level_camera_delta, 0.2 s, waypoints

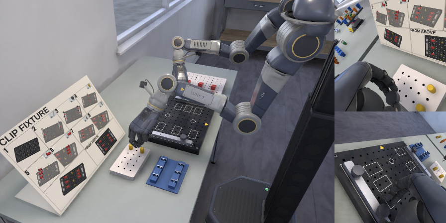R 85 656 1066, 1 100 0, 9 0 -100, 33, tips 15 23 124, 24 70 125, 6 71 125, -10 40 66, -22 39 60. L -91 621 665, -1 100 0, 74 1 67, 18, tips 15 -31 124, 25 -63 125, 6 -63 125, -10 -42 57, -22 -41 52. Base. Camera 709, 1 59 81, 100 -1 0

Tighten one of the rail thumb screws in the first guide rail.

R500500500500500500501t500500500i500500500m500500500r500500500l500500500 L525501545500475500485t502479493i497510497m499511496r500499499l500499499 B500500500
